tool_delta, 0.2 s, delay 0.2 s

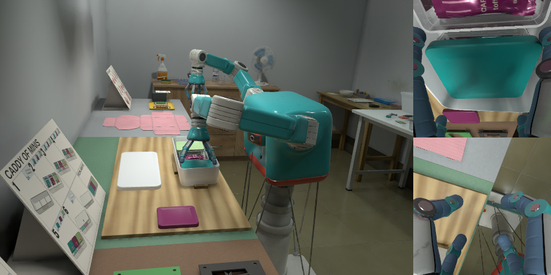R -38 331 1753, -1 100 0, 96 0 -28, 64, tips 0 -39 123, 38 0 123, 0 38 123, -39 0 123. L -11 457 1170, -1 96 -28, 64 22 74, 126, tips 0 82 118, 82 0 118, 0 -82 118, -82 0 118. Base. Camera 1323, 2 30 95, 100 -5 0

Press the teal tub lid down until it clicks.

R500500500500500500501t500500500i500500500m500501500r500500500 L501499499t500495503i496500502m500504502r505500503 B500500500
